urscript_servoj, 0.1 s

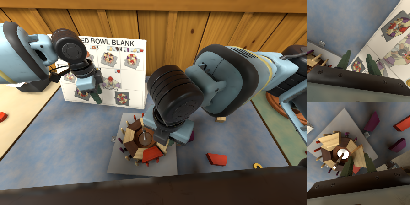R joints 120 21 -84 130 93 -96 -39, 324 -48 115, 0 -2 -100, -53 -85 1, 33. L joints 131 41 -101 101 96 -85 -20, 526 205 102, 0 1 -100, 98 19 0, 47. Torso joints 354. Base. Head -4 53. Camera 207 -4 457, 60 -4 -80, -7 -100 0
servoj([2.0933, 0.3678, -1.4589, 2.2683, 1.6317, -1.6758, -0.6825]) # right
rq_move(178) # right
servoj([2.2790, 0.7161, -1.7545, 1.7554, 1.6790, -1.4859, -0.3571]) # left
rq_move(146) # left
set_torso([0.354])
set_base([0.000, 0.000, 0.0000])
set_head([-0.0698, 0.9202])

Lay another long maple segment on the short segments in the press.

servoj([2.0896, 0.3603, -1.4608, 2.2634, 1.6268, -1.6678, -0.7011]) # right
rq_move(255) # right
servoj([2.2781, 0.7163, -1.7548, 1.7555, 1.6786, -1.4851, -0.3573]) # left
set_head([-0.0675, 0.9186])
